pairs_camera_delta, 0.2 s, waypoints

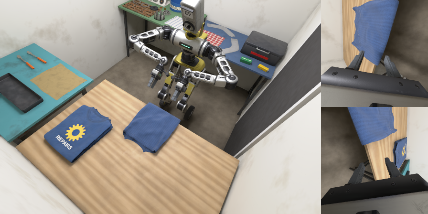R -74 -159 1295, -48 87 11, -29 -4 -95, 59. L 98 -58 1238, -48 87 10, 29 5 96, 58. Base. Camera 1841, 8 -59 -80

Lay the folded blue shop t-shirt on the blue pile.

R: position x=+13 y=+17 z=+11 rotation rx=-5.7 ry=-3.5 rz=+2.0 grip=+3 | L: position x=+13 y=+17 z=+11 rotation rx=-5.7 ry=-3.5 rz=+2.0 grip=+4 | base forward=+0 left=+0 turn_left=+0.0
